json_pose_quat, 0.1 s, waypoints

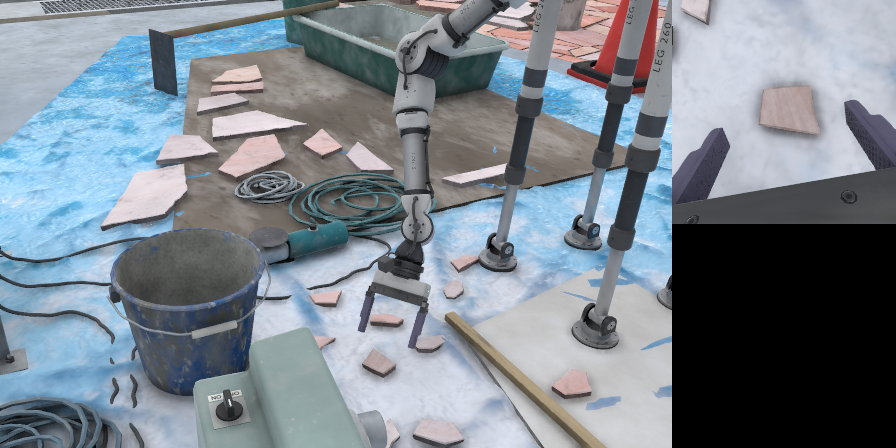R 577 35 66, 47 36 -80, 60 -80 -1, 99. Camera 1178 951 917, -40 -78 -48, -90 44 3
{"arm": {"position": [0.577, 0.035, 0.066], "rotation": [0.102, -0.902, -0.297, -0.295], "gripper": 0.099}}

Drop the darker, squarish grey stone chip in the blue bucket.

{"arm": {"position": [0.595, 0.049, 0.026], "rotation": [0.103, -0.903, -0.292, -0.298], "gripper": 0.084}}
